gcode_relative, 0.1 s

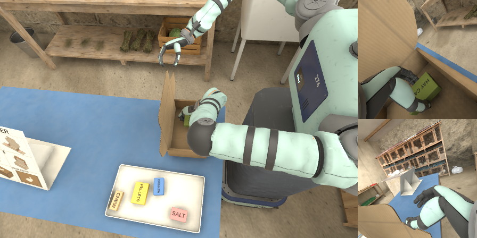R 512 -154 1065, 5 91 -41, 100 -7 -3, 35, tips 12 15 105, 18 63 105, 3 63 106. L 421 -50 832, 0 0 -100, -100 -4 0, 45, tips 13 -11 105, 18 -68 106, 3 -69 105. Base. Camera 357 384 1616, 13 -47 -87, -99 -14 -7

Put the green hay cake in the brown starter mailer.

T1 G91 G1 X-0.4 Y-0.1 Z0.1
T2 G91 G1 X-0.4 Y0.9 Z-2.0 A0.0 B0.0 C0.0 S29.6
